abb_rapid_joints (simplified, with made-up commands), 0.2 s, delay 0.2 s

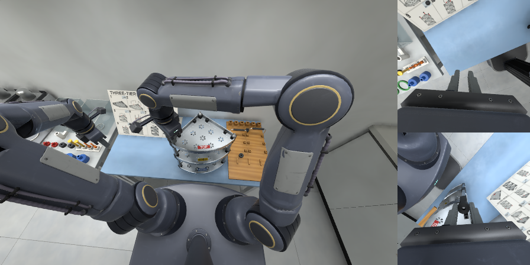R joints -39 40 30 87 -27 79 -63, 301 137 340, 0 0 -100, 66 76 0, 27. L joints 30 8 -12 107 -17 53 -64, 309 476 231, 0 0 -100, -50 -86 0, 20. Torso joints 523. Base. Camera 42 7 784, 55 4 -83, 8 -100 0
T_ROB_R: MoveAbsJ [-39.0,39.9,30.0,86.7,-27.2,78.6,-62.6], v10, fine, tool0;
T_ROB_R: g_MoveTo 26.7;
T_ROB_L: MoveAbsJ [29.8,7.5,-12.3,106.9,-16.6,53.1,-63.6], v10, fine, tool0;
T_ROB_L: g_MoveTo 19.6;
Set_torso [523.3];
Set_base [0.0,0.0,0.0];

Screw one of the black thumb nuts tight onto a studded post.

T_ROB_R: MoveAbsJ [-46.6,37.9,18.0,86.9,-20.5,76.1,-15.5], v300, fine, tool0;
T_ROB_R: g_MoveTo 0.0;
Set_base [0.0,-0.1,0.0];
